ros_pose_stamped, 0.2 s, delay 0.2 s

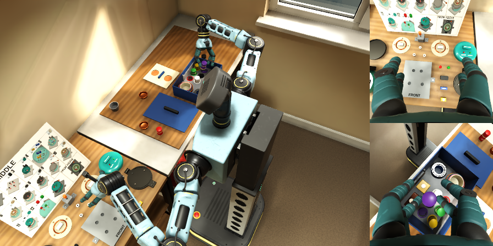R 364 -444 167, -25 50 -83, 76 63 15, 51, tips 19 -41 135, 19 26 134, -19 17 133, -19 -26 132. L 403 416 213, 61 5 -79, 9 -100 0, 112, tips 19 66 131, 19 -66 131, -19 -66 131, -19 66 131. Base. Camera -213 603 1316, 34 -47 -82, -87 -50 -7
right_pose: {position: {x: 0.3636, y: -0.4441, z: 0.1668}, orientation: {x: -0.386, y: -0.875, z: -0.183, w: 0.226}}
right_gripper: {position: 0.0510}
right_thumb: {thumb_x: 0.0187, thumb_y: -0.0408, thumb_z: 0.1347}
right_index: {index_x: 0.0186, index_y: 0.0264, index_z: 0.1343}
right_middle: {middle_x: -0.0186, middle_y: 0.0174, middle_z: 0.1327}
right_ring: {ring_x: -0.0186, ring_y: -0.0256, ring_z: 0.1321}
left_pose: {position: {x: 0.4026, y: 0.4160, z: 0.2126}, orientation: {x: -0.945, y: -0.042, z: -0.324, w: 0.014}}
left_gripper: {position: 0.1117}
left_thumb: {thumb_x: 0.0186, thumb_y: 0.0661, thumb_z: 0.1310}
left_index: {index_x: 0.0186, index_y: -0.0661, index_z: 0.1310}
left_middle: {middle_x: -0.0186, middle_y: -0.0661, middle_z: 0.1310}
left_ring: {ring_x: -0.0186, ring_y: 0.0661, ring_z: 0.1310}
base: {forward: 0.0000, left: 0.0000, turn_left: 0.000}

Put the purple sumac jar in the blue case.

right_pose: {position: {x: 0.3595, y: -0.4593, z: 0.1591}, orientation: {x: -0.255, y: -0.945, z: -0.138, w: 0.153}}
right_thumb: {thumb_x: 0.0187, thumb_y: -0.0410, thumb_z: 0.1347}
right_index: {index_x: 0.0186, index_y: 0.0268, index_z: 0.1344}
right_middle: {middle_x: -0.0186, middle_y: 0.0128, middle_z: 0.1314}
right_ring: {ring_x: -0.0186, ring_y: -0.0217, ring_z: 0.1313}
left_pose: {position: {x: 0.4029, y: 0.4160, z: 0.2122}, orientation: {x: -0.945, y: -0.042, z: -0.324, w: 0.013}}
base: {forward: 0.0001, left: 0.0001, turn_left: 0.000}
